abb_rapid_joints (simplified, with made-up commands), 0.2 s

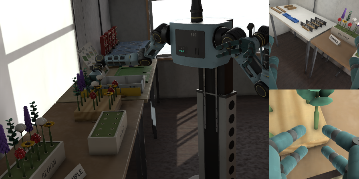R joints -22 46 52 66 93 -81 8, 340 -627 102, 67 33 -66, 44 -90 0, 22, tips 19 -19 131, 19 19 131, -19 19 131, -19 -19 131. L joints -12 30 71 141 -98 81 -92, 376 427 437, 96 -14 -23, -11 -99 13, 112, tips 19 66 131, 19 -66 131, -19 -66 131, -19 66 131. Torso joints 769. Base. Camera 1567 1211 752, -63 -72 -29, -74 67 -8
T_ROB_R: MoveAbsJ [-22.1,45.5,51.8,66.4,92.9,-81.3,7.7], v10, fine, tool0;
T_ROB_R: g_MoveTo 21.8;
T_ROB_R: Set_thumb [18.6,-18.9,131.0];
T_ROB_R: Set_index [18.6,19.2,130.9];
T_ROB_R: Set_middle [-18.6,19.2,131.0];
T_ROB_R: Set_ring [-18.6,-18.6,131.1];
T_ROB_L: MoveAbsJ [-11.8,30.4,70.5,141.4,-97.5,80.6,-92.2], v10, fine, tool0;
T_ROB_L: g_MoveTo 111.7;
T_ROB_L: Set_thumb [18.6,66.1,131.0];
T_ROB_L: Set_index [18.6,-66.1,131.0];
T_ROB_L: Set_middle [-18.6,-66.1,131.0];
T_ROB_L: Set_ring [-18.6,66.2,131.0];
Set_torso [769.0];
Set_base [0.0,0.0,0.0];

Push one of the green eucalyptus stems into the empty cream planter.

T_ROB_R: MoveAbsJ [-20.1,46.1,49.1,65.6,92.2,-80.2,8.2], v60, fine, tool0;
T_ROB_R: g_MoveTo 22.1;
T_ROB_R: Set_thumb [18.6,-19.1,131.1];
T_ROB_R: Set_index [18.6,19.4,131.5];
T_ROB_R: Set_middle [-18.6,19.5,131.5];
T_ROB_R: Set_ring [-18.6,-19.0,131.4];
Set_base [0.0,0.1,0.0];
